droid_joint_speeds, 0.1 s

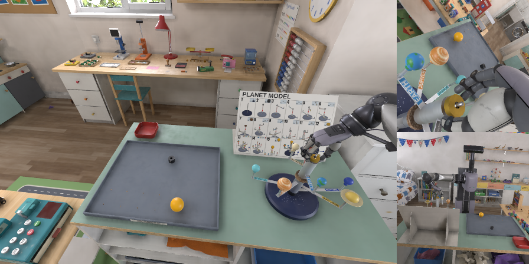R joints 116 77 71 66 -50 -98 -87, 435 -417 1030, 0 0 -100, 16 99 0, 33, tips 12 16 104, 20 63 106, 5 62 105, -8 34 55. Torso joints 760. Base. Head -8 41. Camera 134 -15 1441, 75 -10 -65, -14 -99 0

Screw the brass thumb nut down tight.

[0.00, 0.01, 0.00, 0.01, 0.00, 0.00, 0.00, 0.65, -0.001, 0.041, 0.000, 0.000, -0.050, 0.000, 0.000, -0.051, 0.000, 0.000, 0.000, 0.000, 0.000, 0.000, 0.000, 0.00, 0.00, 0.00]
